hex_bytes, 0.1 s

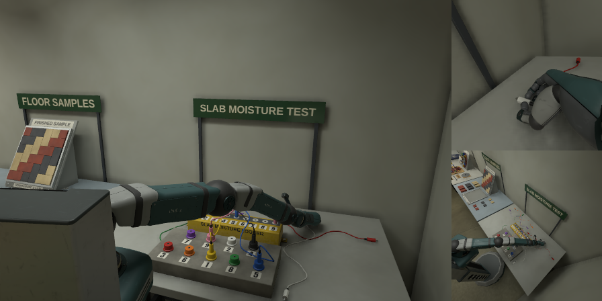R 341 595 1114, 5 62 79, 100 0 -7, 3, tips 18 33 107, 18 59 108, 6 43 74. Base. Camera 597, 0 25 97, 100 0 0

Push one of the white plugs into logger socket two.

800800800800800800FE48008008008067F47FB7FF8007EA800800800
